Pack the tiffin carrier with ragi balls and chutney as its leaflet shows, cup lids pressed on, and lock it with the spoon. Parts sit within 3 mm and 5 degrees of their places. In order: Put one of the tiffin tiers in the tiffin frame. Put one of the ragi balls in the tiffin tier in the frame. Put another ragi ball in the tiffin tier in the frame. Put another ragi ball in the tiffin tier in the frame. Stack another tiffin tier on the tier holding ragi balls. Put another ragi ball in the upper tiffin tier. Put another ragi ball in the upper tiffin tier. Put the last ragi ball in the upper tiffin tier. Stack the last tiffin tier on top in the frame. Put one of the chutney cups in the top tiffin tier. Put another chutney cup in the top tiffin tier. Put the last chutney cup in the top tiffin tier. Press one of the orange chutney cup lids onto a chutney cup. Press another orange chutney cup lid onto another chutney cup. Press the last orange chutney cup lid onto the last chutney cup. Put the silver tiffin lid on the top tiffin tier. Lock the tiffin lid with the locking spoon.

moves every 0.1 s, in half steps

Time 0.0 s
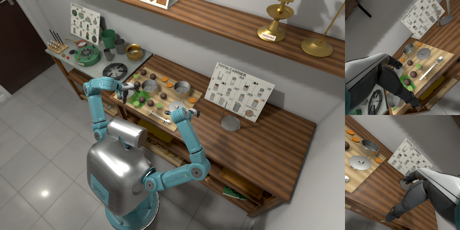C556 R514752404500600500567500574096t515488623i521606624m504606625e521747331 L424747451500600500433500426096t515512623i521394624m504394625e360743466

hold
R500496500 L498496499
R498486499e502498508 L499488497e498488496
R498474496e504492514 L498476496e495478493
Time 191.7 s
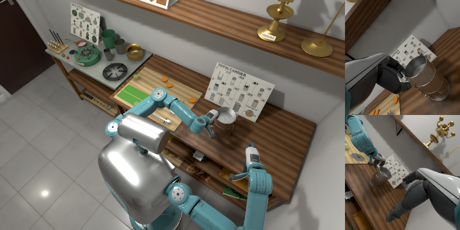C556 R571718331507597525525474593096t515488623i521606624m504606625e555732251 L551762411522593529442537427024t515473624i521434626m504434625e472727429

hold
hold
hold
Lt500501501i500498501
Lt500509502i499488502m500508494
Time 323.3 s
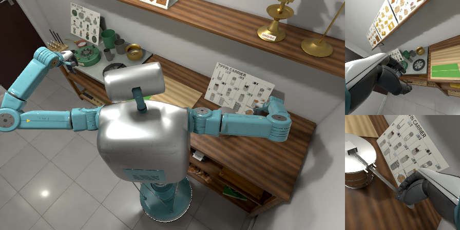C556 R617771419491597477512524596005t516537624i521558626m504557625e597682349 L367676443499599514509514401036t515478624i521428626m504427625e332660356

R451500509499500502500
R449500508
R449500508
R451500509
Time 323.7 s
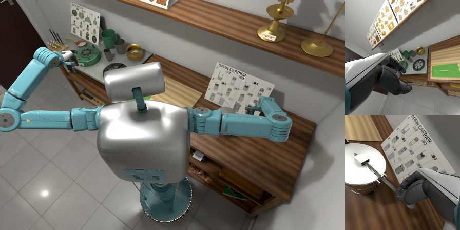C556 R606771421491597477512524596005t516537624i521558626m504557625e597681348 L367676443499599514509514401036t515478624i521428626m504427625e332660356

R458500508
R465500508
R479500504
hold
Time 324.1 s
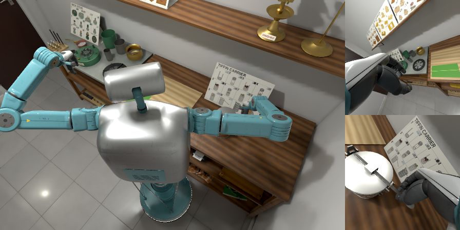C556 R599771422491597477512524596005t516537624i521558626m504557625e597681349 L367676443499599514509514401036t515478624i521428626m504427625e332660356

hold
hold
hold
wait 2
R498498499501502498500
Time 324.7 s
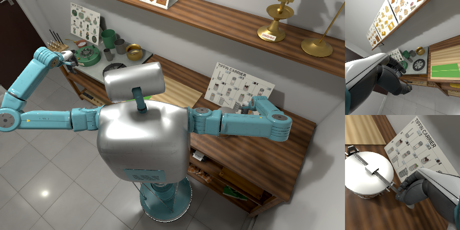C556 R599771422491597477512524596005t516537624i521558626m504557625e597681349 L367676443499599514509514401036t515478624i521428626m504427625e332660356

R497500501
R497500501503500499500
R496500500
R496500500503500499500
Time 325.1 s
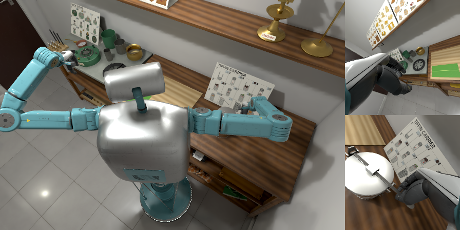C556 R598771422491597478513523596005t516537624i521558626m504557625e597680348 L367676443499599514509514401036t515478624i521428626m504427625e332660356

R495500501503500499500
R495500501503500499500
R492500502
R490500501
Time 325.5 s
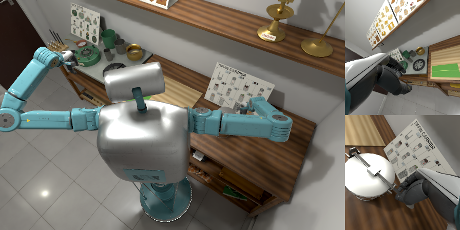C556 R597771423492598480513521597005t516537624i521558626m504557625e596680348 L367676443499599514509514401036t515478624i521428626m504427625e332660356

R487500502
hold
hold
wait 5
Rt501507498i500495499m500498499
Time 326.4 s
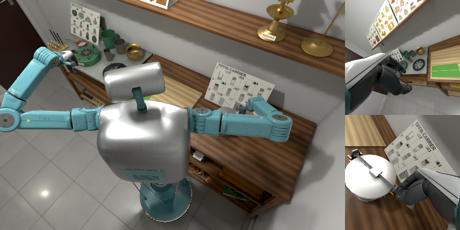C556 R596771423492598480513521597005t516537624i521558626m504557625e596680348 L367676443499599514509514401036t515478624i521428626m504427625e332660356

Rt499500500i500499500m500499500
Rt500499500i500501500m500501500
Rt500499500i500502500m500502500
Rt500499500i500503500m500503500
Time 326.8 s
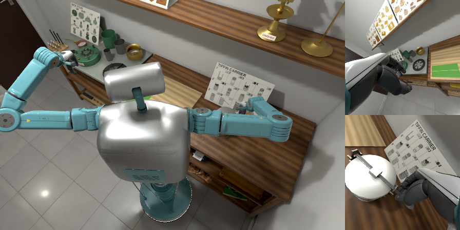C556 R596771423492598480513521597008t516535624i521559626m504558625e596680348 L367676443499599514509514401036t515478624i521428626m504427625e332660356

Rt500498500i500503500m500503500
Rt500497500i500503500
Rt500498500
hold
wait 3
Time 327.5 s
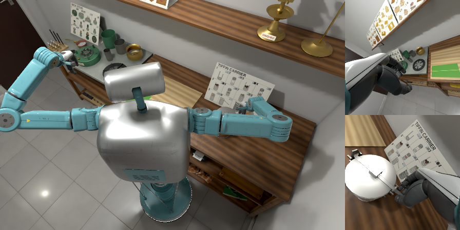C556 R596771423492598480513521597014t515533624i521563626m504561625e596680348 L367676443499599514509514401036t515478624i521428626m504427625e332660356

R505480499503500499500i500498499m501499500
R514462496504502498500e494494474
R539468492510504494500
R563486488521504491500t500501500i500499500
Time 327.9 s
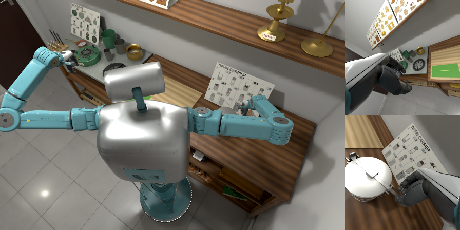C556 R598766423493598482514519597013t515533624i521561625m504560625e595679344 L367676443499599514509514401036t515478624i521428626m504427625e332660356

R576500484525506489500
R572510486524506491500
R547524490516504493500
R521534496
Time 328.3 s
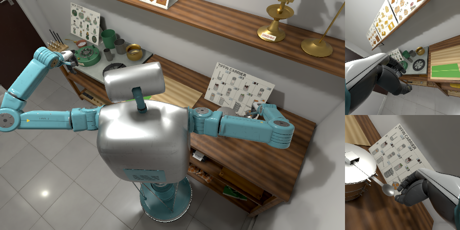C556 R613767420499600498519502598011t516534624i521560625m505560625e594678340 L367676443499599514509514401036t515478624i521428626m504427625e332660356

R504526500
hold
hold
hold
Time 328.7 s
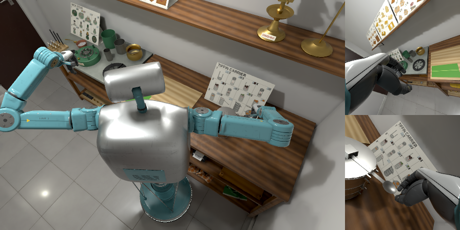C556 R614771420500600500519500598011t516534624i521560625m505560625e595679342 L367676443499599514509514401036t515478624i521428626m504427625e332660356

R489500503
R479500504
R476500505
R477500503
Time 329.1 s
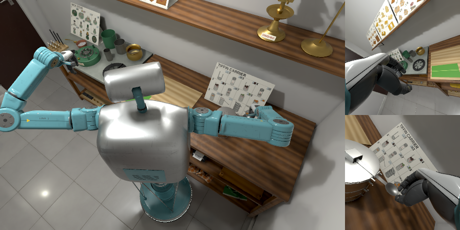C556 R610771421500600500519500598011t515534624i521560625m505560625e595679342 L367676443499599514509514401036t515478624i521428626m504427625e332660356

R479500504
R482500503
R485500503
R485500503503500499500
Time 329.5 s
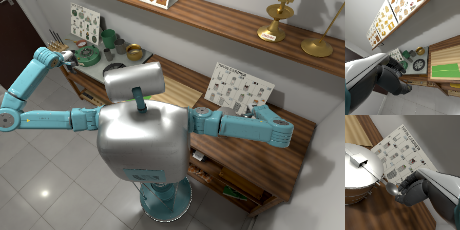C556 R606771422500600500519500598011t515534624i521560625m505560625e595679341 L367676443499599514509514401036t515478624i521428626m504427625e332660356

R487500502
R490500501
R493500500
hold
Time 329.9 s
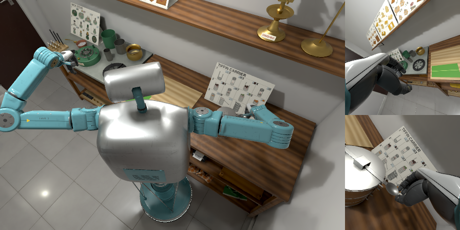C556 R605771422501600501519499598011t515534624i521560625m505560625e595680340 L367676443499599514509514401036t515478624i521428626m504427625e332660356

R503500499
R510500499
hold
hold
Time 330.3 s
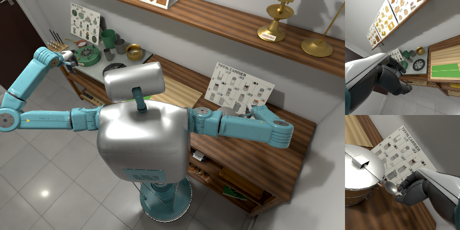C556 R606771422501600501519499598011t515534624i521560625m505560625e595679341 L367676443499599514509514401036t515478624i521428626m504427625e332660356

hold
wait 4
R516478479t500494500i500506500m500506500e493482484
R531456458t500488500i500512500m500512500e484464463
R534442432t500483500i500516500m500516500e472458440
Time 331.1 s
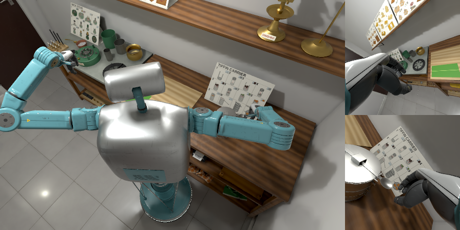C556 R610765416501600501519499598026t515526624i521568625m505568625e593676337 L367676443499599514509514401036t515478624i521428626m504427625e332660356

R528438419t500485500i500514500m500514500e462468422
R522442418
R517452431
R510474459
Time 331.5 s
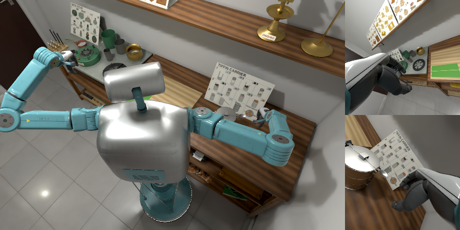C556 R614754400501600501519499598049t515514624i521579625m504579625e584671321 L367676443499599514509514401036t515478624i521428626m504427625e332660356

R504490486
hold
hold
hold
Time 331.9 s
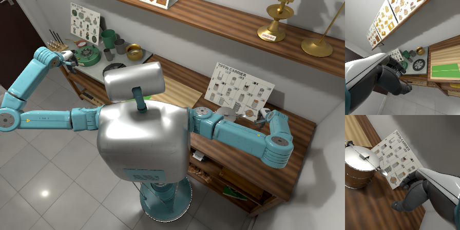C556 R614753400501600501519499598050t515514624i521579625m504579625e583671319 L367676443499599514509514401036t515478624i521428626m504427625e332660356

R483510522
R466520547497500501500
R453526565497498501500
R447528571e531500562
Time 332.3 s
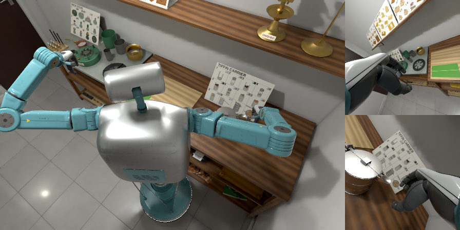C556 R607757410500600499518501598050t515514624i521579625m504579625e588668328 L367676443499599514509514401036t515478624i521428626m504427625e332660356

R446530570
R450532563
R465536545
R481540526
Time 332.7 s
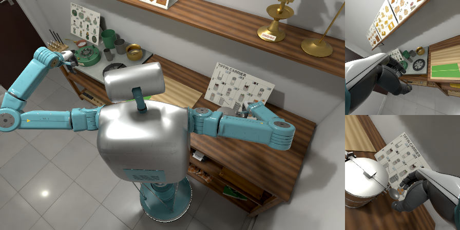C556 R598763421500600499518501598050t515514624i521579625m504579625e593675337 L367676443499599514509514401036t515478624i521428626m504427625e332660356

R491542508
R495536501
R498522499
R499508497
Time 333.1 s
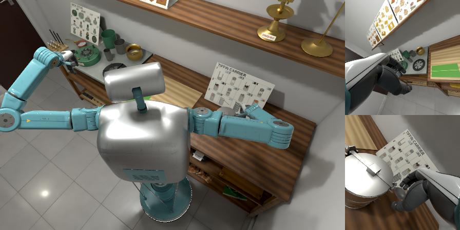C556 R597771422500600499518500598050t515514624i521579625m504579625e594679340 L367676443499599514509514401036t515478624i521428626m504427625e332660356

R499500495
R498500492
R499500490
R499500490
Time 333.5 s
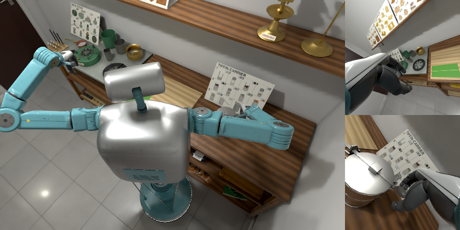C556 R597771420500600500518500598050t515514624i521579625m504579625e594679339 L367676443499599514509514401036t515478624i521428626m504427625e332660356

R499500495499500502500
hold
R500500500
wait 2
R501500503
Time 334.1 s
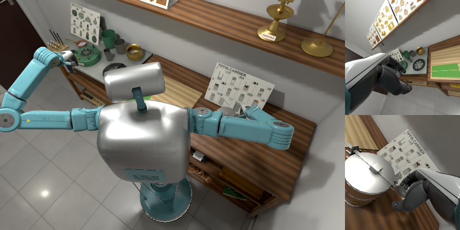C556 R597771420500600499518501598050t515514624i521579625m504579625e594679339 L367676443499599514509514401036t515478624i521428626m504427625e332660356

R502498508
R502486508
R505470503
R510456494
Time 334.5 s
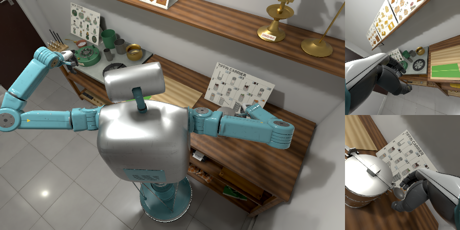C556 R597769421500600499518501598050t515514624i521579625m504579625e594677339 L367676443499599514509514401036t515478624i521428626m504427625e332660356

R519452483
R533458463e481456468
R544468444e478452466
R551472435e474456464
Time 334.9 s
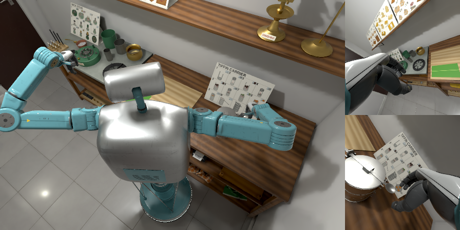C556 R602760415500600499518501598050t515514624i521579625m504579625e590668333 L367676443499599514509514401036t515478624i521428626m504427625e332660356

R552472433501500498500e472484449
R548476440
R538480450
R522490469500500500500
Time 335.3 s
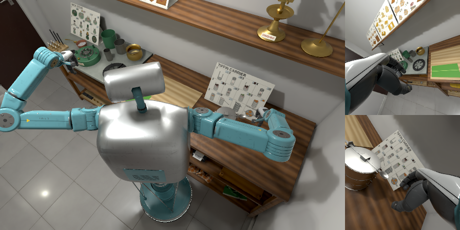C556 R612754402500600500519500598050t515514624i521579625m504579625e584668322 L367676443499599514509514401036t515478624i521428626m504427625e332660356

R507496488
hold
hold
hold
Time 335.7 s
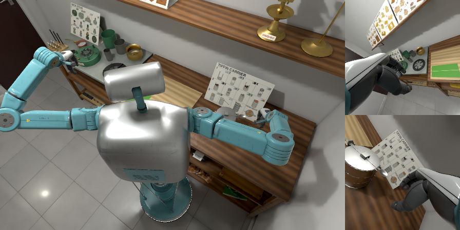C556 R614753400501600500519500598050t515514624i521579625m504579625e584669320 L367676443499599514509514401036t515478624i521428626m504427625e332660356

hold
hold
hold
hold
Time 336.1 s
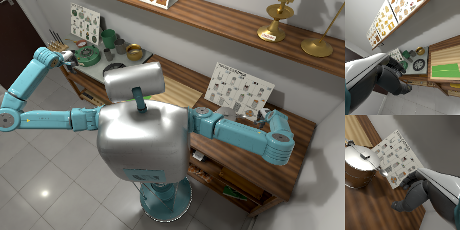C556 R614753400501600500519500598050t515514624i521579625m504579625e584669321 L367676443499599514509514401036t515478624i521428626m504427625e332660356

hold
hold
hold
hold
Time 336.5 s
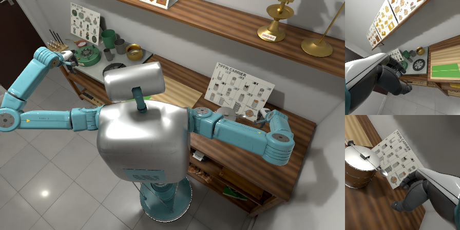C556 R614753400501600500519500598050t515514624i521579625m504579625e584669321 L367676443499599514509514401036t515478624i521428626m504427625e332660356

done
